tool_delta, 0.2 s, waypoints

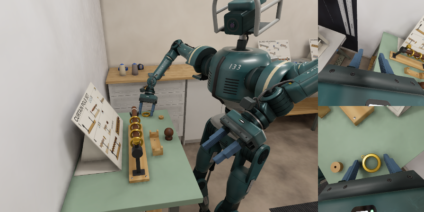R -93 589 1119, -19 82 -54, -94 0 33, 72. L 138 334 413, -78 58 -23, -29 -2 96, 46. Base. Camera 605, -1 43 90, 100 1 0

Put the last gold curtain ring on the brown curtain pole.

R500500500500500501460 L500500500500500498500 B500500500
